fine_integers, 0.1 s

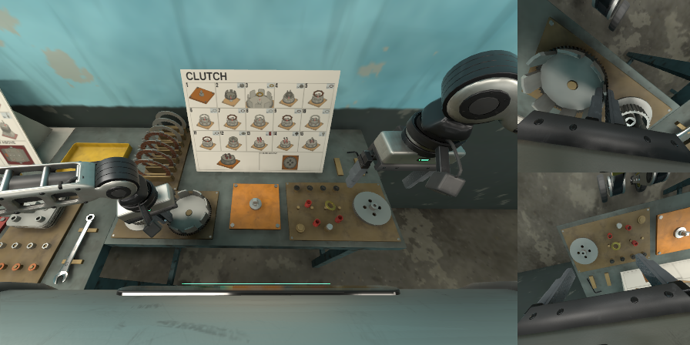R 305 -251 189, 0 0 -100, 1 100 0, 110. L 285 252 27, 0 0 -100, -37 93 0, 6. Base. Head 0 57. Camera 110 0 527, 54 0 -84, 0 -100 0
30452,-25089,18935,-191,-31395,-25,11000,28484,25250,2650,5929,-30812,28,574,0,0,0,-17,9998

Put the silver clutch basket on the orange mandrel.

30448,-25082,18934,-191,-31392,-23,11000,28476,25273,2896,5948,-30801,-24,18,-1,3,4,-2,9977
